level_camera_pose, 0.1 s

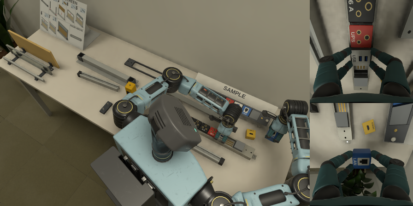R 509 1021 481, 0 100 0, 55 0 84, 37, tips 19 -25 130, 19 28 130, -19 27 131, -19 -26 130. L 308 1135 529, 0 100 -1, 53 1 84, 37, tips 19 25 130, 19 -27 131, -19 -27 131, -19 26 130. Base. Camera 1902, -3 84 54, 100 3 0
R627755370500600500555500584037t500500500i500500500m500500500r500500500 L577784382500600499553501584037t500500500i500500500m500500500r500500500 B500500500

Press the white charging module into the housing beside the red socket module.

R627755370500600500555500584022t500532486i501449466m501449465r501548468 L577789382500600499553501585022t500467485i500551467m500551465r500451468
